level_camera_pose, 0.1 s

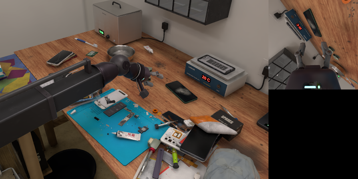R 90 553 811, 70 59 40, -67 74 8, 44. Camera 661, 0 59 81, 100 -1 0
R522638453570559540433574508044

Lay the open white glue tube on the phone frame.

R517639445571562532444578473044
